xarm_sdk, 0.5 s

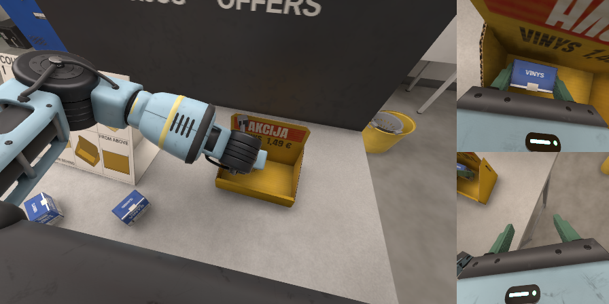R 385 -396 1000, 51 29 -81, 50 -87 1, 80. L 531 33 831, 54 -3 -84, -8 -100 -1, 70. Base. Head 12 52. Camera 190 15 1297, 60 13 -79, 21 -98 0
right.set_servo_cartesian([384.5, -395.9, 1000.1, 179.3, -35.7, 30.5])
right.set_gripper_position(621)
left.set_servo_cartesian([530.6, 33.0, 830.8, -179.3, -33.1, -4.7])
left.set_gripper_position(539)
base.move(0.0, 0.0, 0.0)
head.move(11.9, 52.1)

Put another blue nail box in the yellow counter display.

right.set_servo_cartesian([384.5, -395.9, 1000.7, 179.3, -35.8, 30.5])
left.set_servo_cartesian([530.3, 32.3, 824.6, -179.4, -33.1, -4.7])
left.set_gripper_position(655)
